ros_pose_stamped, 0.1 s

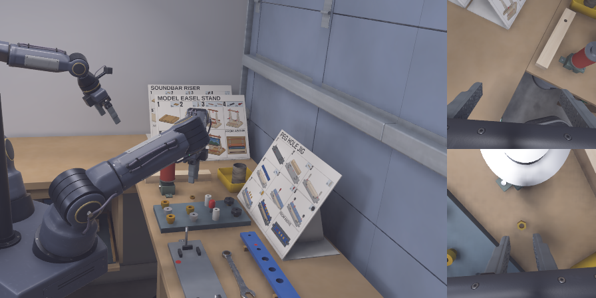R 615 -132 83, -1 0 -100, 94 34 -1, 32. L 514 196 259, 48 -14 -86, -27 -96 0, 110. Base. Camera -580 -1051 747, 78 52 -34, 58 -81 7
right_pose: {position: {x: 0.6149, y: -0.1319, z: 0.0827}, orientation: {x: -0.576, y: -0.818, z: 0.002, w: 0.003}}
right_gripper: {position: 0.0318}
left_pose: {position: {x: 0.5145, y: 0.1961, z: 0.2588}, orientation: {x: 0.957, y: -0.129, z: 0.257, w: 0.037}}
left_gripper: {position: 0.1099}
base: {forward: 0.0000, left: 0.0000, turn_left: 0.000}

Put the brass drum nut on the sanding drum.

right_pose: {position: {x: 0.6151, y: -0.1322, z: 0.0478}, orientation: {x: -0.576, y: -0.817, z: 0.001, w: 0.002}}
left_pose: {position: {x: 0.5143, y: 0.1962, z: 0.2587}, orientation: {x: 0.957, y: -0.129, z: 0.257, w: 0.037}}
base: {forward: -0.0001, left: -0.0001, turn_left: 0.000}
